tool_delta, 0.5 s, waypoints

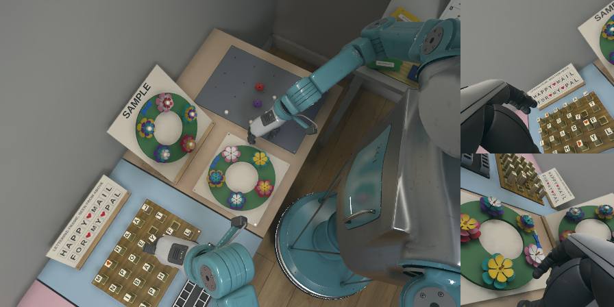R 75 1028 421, 0 100 -1, -96 0 -27, 22, tips 15 22 124, 15 73 125, 6 44 74. L -116 789 68, 0 100 0, 97 0 -25, 96, tips 15 12 123, 21 -106 124, 4 -106 125. Base. Camera 1092, -2 94 34, 100 2 0

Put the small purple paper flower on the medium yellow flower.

R368470513501499529501t500500500i500500500m500500500 L500500500
